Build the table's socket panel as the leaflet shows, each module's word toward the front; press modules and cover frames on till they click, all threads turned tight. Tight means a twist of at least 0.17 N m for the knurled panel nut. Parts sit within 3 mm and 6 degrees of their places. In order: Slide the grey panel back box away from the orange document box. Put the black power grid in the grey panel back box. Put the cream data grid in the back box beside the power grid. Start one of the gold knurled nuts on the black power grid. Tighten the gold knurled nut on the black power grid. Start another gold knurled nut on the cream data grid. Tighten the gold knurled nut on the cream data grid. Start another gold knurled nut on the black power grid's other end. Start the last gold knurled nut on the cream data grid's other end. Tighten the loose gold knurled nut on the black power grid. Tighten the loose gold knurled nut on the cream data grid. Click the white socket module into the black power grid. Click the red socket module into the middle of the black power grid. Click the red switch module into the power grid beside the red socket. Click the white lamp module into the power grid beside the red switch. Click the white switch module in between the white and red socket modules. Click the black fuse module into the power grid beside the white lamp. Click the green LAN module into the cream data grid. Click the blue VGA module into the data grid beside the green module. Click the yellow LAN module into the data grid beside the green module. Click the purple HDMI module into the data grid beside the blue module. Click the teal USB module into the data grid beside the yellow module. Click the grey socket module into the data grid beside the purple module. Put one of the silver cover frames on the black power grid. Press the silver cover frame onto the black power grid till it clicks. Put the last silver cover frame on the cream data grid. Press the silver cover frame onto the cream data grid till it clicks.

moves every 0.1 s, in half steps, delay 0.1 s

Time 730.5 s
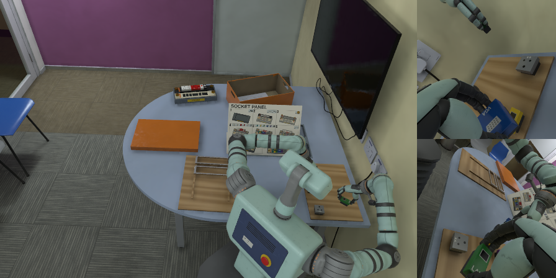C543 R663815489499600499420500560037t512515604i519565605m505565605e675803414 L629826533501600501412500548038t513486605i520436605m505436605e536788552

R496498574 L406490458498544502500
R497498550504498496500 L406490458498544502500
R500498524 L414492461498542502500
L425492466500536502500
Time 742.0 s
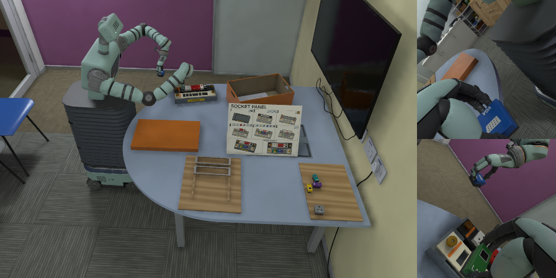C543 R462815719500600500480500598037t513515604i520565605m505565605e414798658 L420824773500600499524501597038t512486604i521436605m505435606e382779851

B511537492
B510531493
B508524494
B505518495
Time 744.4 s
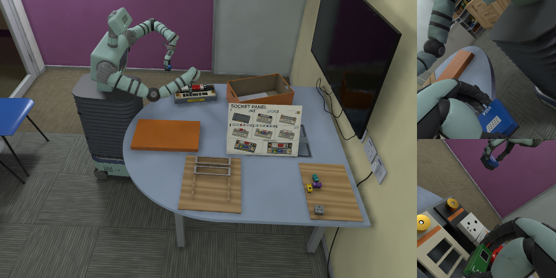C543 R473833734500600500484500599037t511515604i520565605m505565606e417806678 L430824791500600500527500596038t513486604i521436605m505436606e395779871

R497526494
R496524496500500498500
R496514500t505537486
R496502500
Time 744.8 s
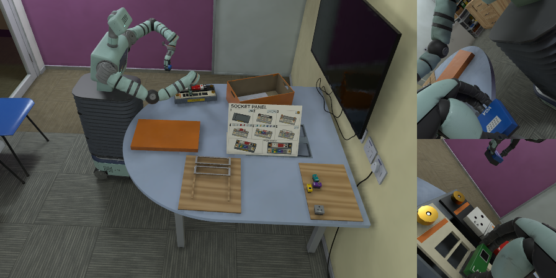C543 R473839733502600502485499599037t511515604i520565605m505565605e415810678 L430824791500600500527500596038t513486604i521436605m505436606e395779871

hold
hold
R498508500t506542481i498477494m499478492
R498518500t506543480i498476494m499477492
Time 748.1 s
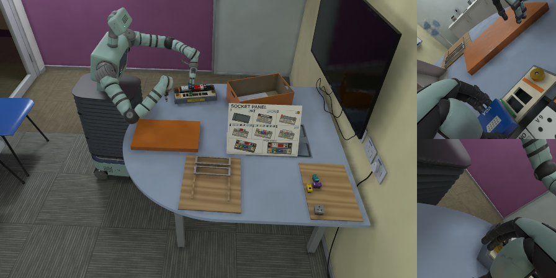C543 R433825696502600501491500600053t513506604i520572605m505572606e389815636 L476830740493600500489499599038t513486604i521436605m505436606e432792822

R430492438500502504500e425486448 L525516470498492498500t503463486i497520495
R444492454e440488462 L511510487
R461494468498502502500e458490476
R480496484
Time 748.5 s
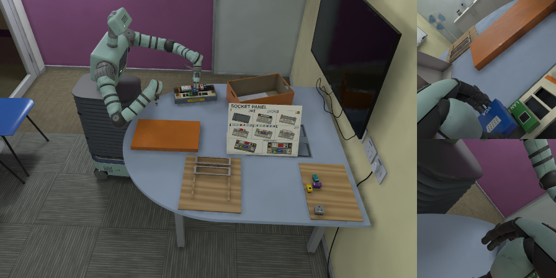C543 R419824683501600500493500600053t513506604i520572605m505572606e371812623 L481833734493600499485500599038t513486604i520436605m505436606e433793811

R492498495
R498498500 L498498502500500498500
hold
hold
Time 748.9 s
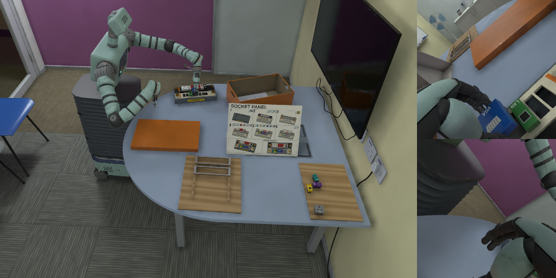C543 R419824682500600500493500600053t513506604i520572605m505572606e370812622 L482833734494600499485500599038t513486604i520436605m504436606e433793812

hold
hold
R500496504 L500496504t502463486m500518495
R499498506 L499496506
R500498504
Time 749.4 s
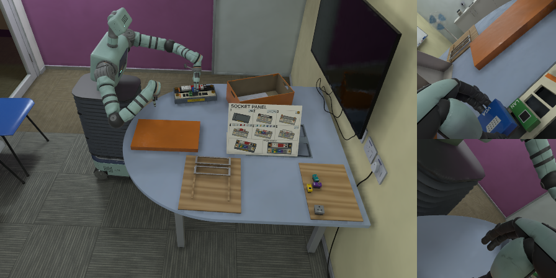C543 R419824683500600500493500600053t513506604i520572605m505572606e370811622 L482833735494600499485500599038t513486604i520436605m505435606e433793812

hold
hold
L498508500500498498500
L498520500498496498500
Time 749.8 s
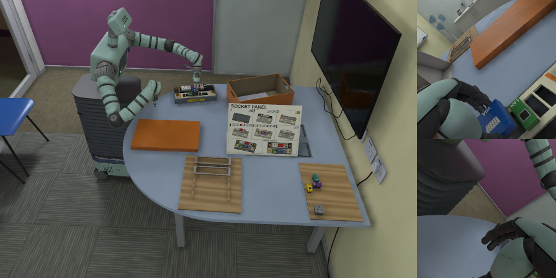C543 R419824683500600500493500600053t513506604i520572605m505572606e370812623 L482833735494600499484500599038t512486604i520436605m505435606e433793812

L498526502
L498524502
L498512502
L498502502m500519494
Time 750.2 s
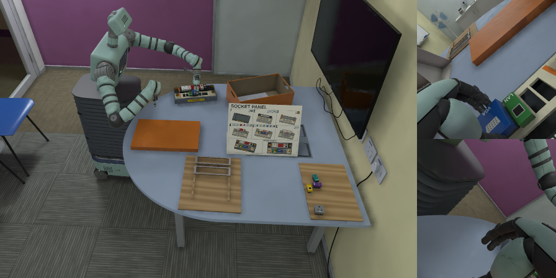C543 R419824683500600500493500600053t513506604i520572605m505572606e370812623 L482839735495600498483501599038t512486604i520436605m505435606e432796812

hold
hold
L496506502501500492500t505458481i498524493m499523492
L492516501503500486500t506456480m499524491
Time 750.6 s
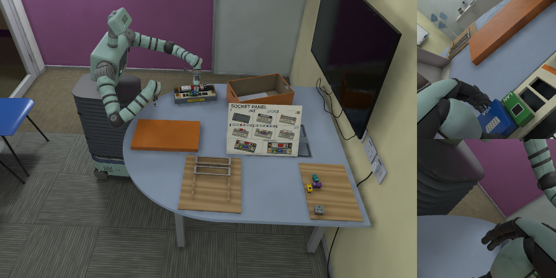C543 R419824683500600500493500600053t513506604i520572605m505572606e370812623 L482839734496600499483501599038t512486604i520436605m506435606e432797812

L494520501
L496520502
L498520502500500500500
L498516504m499524490
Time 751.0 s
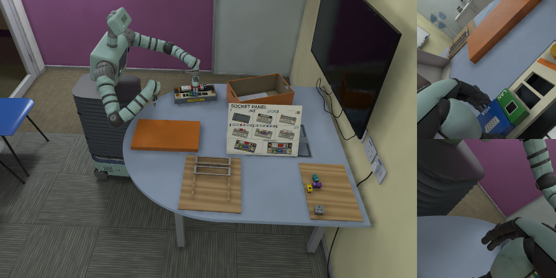C543 R418824683501600500493500600053t513506604i520572605m505572606e370812623 L481842734502600499483501598037t511485604i520436605m506435606e431798813

R502498502 L498502504
L498492504
L498490504
hold
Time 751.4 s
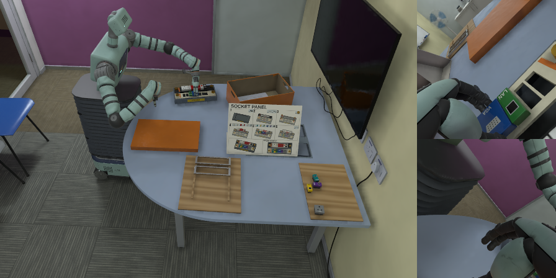C543 R419824683500600500493500600053t513506604i520572605m505572606e371812623 L481842734501600500483500598037t512486604i521436605m507436606e432798813

hold
hold
L496494502t504465488i498518496m498519494
L496496502t501487498i499506499m499507499
Lt500501500i500499500m500499500
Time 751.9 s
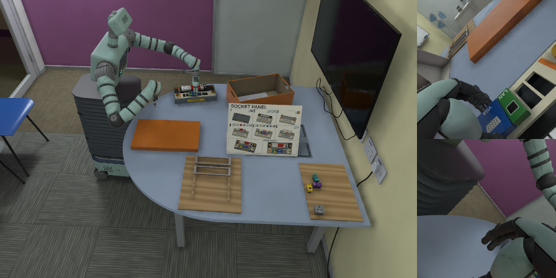C543 R419824683500600500493500600053t513506604i520572605m505572606e370811622 L481842734501600500483500598038t512486604i521436605m507435606e432798813

L498492504t500501500i500499500
L498476504t500501500i500499500m501499500
L498456502t500502500i500498500m501498500
L498450502t501506499i500495500m500495499
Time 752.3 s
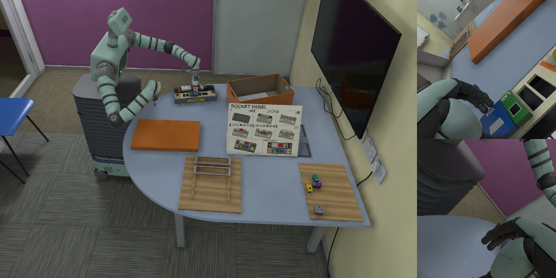C543 R419824683500600500493500600053t513506604i520572605m505572606e370812623 L481838734501600500483500599042t512488604i521433605m507433606e432797814

L498454502t501510500i500490500m499490499
L498472502t501507500i499493500m498494499
L498490502i499497500m498498500
Lt500499500i499501500m499501500
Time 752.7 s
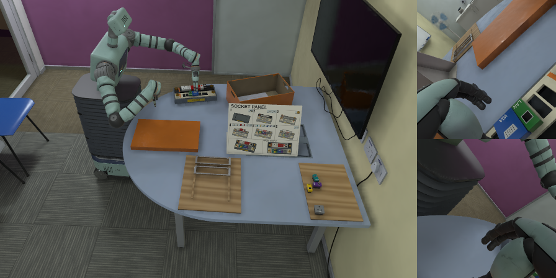C543 R419824683500600500493500600053t513506604i520572605m505572606e370812623 L481831735501600500483500599059t513496604i521425606m506425605e433793814

Lt500499500
hold
B499497501
B497491503
B495485505
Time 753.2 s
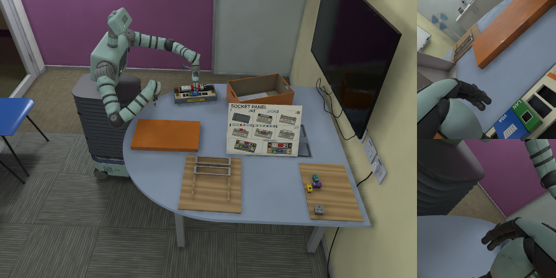C543 R419824683500600499492501600053t513506604i520572605m505572606e370812621 L481831734501600500483501598057t513495604i520426606m506426605e432793813

B493478507
B490472508
B488466510
B487461512
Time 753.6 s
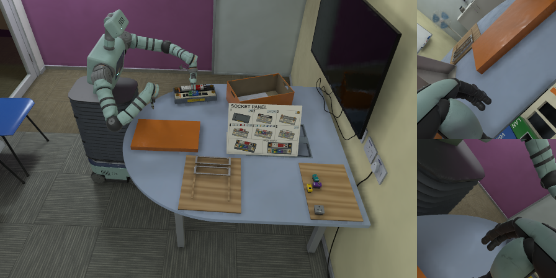C543 R416824675500600500490500600053t513506604i520572605m505572606e369812614 L477831727501600500481500598057t513495604i520426606m506426605e427793807

B486455514
B484450516
B482446517
B481443518
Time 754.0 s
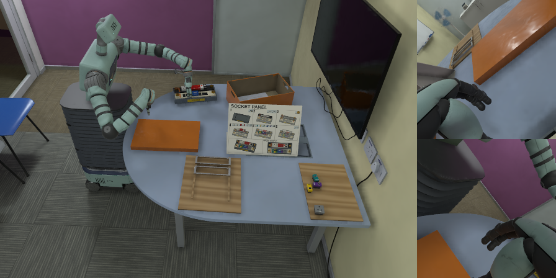C543 R410824659500600500486500599053t513506604i520572605m505572606e366812597 L469831714501600500476500597057t513495604i520426606m506426605e417793793

B481440519
B480437519
B479434520
B478433521
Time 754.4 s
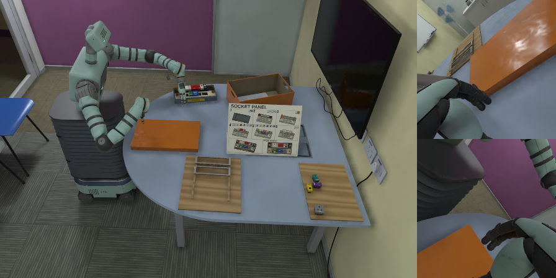C543 R403824635500600500479500598053t513506604i520572605m505572606e364812568 L458831694501600500470500595057t513495604i520426606m506426605e400793766

B478432521
B478431521
B478432521
B478433521
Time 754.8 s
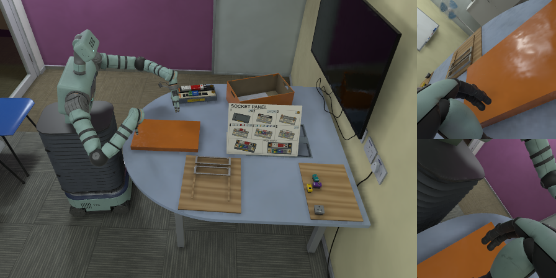C543 R399824613500600500474500596053t513506604i520572605m505572606e363812548 L450831675501600500464500593057t513495604i520426606m506426605e389793748

B479435520
B480437519
B481440518
B482444518
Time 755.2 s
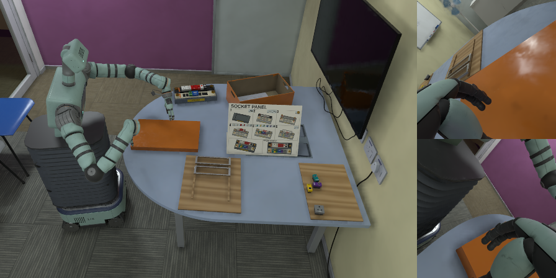C543 R395824587500600500467500594053t513506604i520572605m505572606e364812516 L442831653501600500458500591057t513495604i520426606m506426605e375793718

B483447517
B484452515
B485457513
B487462512
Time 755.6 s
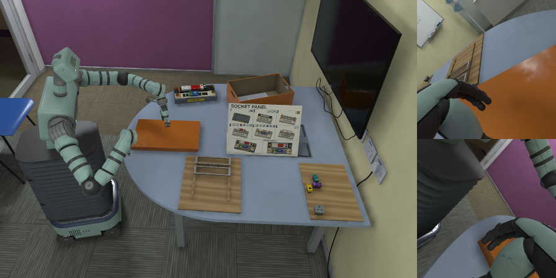C543 R394824571500600500463500593053t513506604i520572605m505572606e365812502 L438831639501600500454500589057t513495604i520426606m506426605e369793703

B489467510
B492473508
B494479507
B495486505
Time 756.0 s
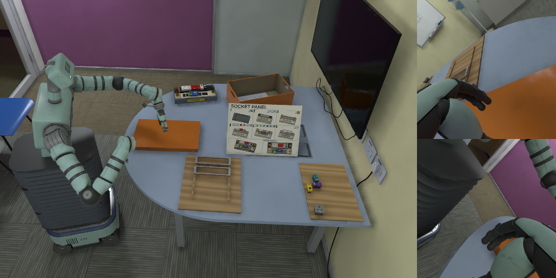C543 R393824560500600500460500592053t513506604i520572605m505572606e367812489 L435831629501600501452500588057t513495604i520426606m506426605e364793690

B497493502
B499496501
B501495502
B502489503
